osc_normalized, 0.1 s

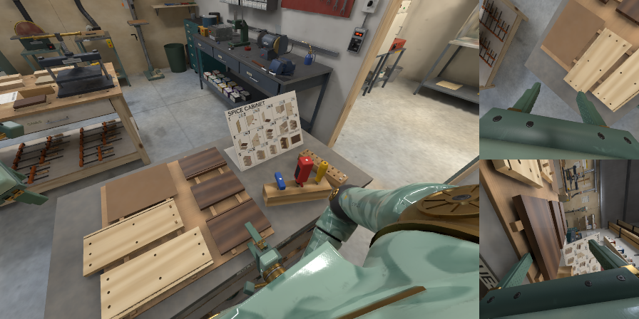R 292 -196 935, 99 -2 -17, 17 1 99, 110. L 549 251 1210, 38 0 -93, -85 -41 -34, 70. Base. Head -30 45. Camera 92 -41 1552, 61 -35 -71, -50 -87 0

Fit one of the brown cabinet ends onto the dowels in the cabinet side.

[0.018, 0.000, 0.000, 0.000, 0.000, 0.000, -1.00, 0.000, 0.000, 0.000, 0.000, 0.000, 0.000, -0.27, 0.000, 0.000, 0.000, 0.000, 0.000]
